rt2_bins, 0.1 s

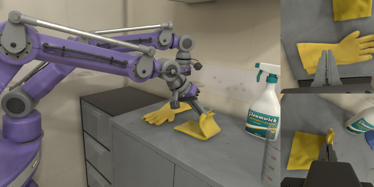R 678 123 977, 62 25 -74, 69 -62 37, 3. L 615 296 984, 0 0 -100, -69 -73 0, 2. Camera 485 -587 1278, -6 95 -30, 100 6 1

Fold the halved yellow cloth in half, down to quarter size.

0 119 137 122 120 122 129 255 128 128 128 128 128 128 235
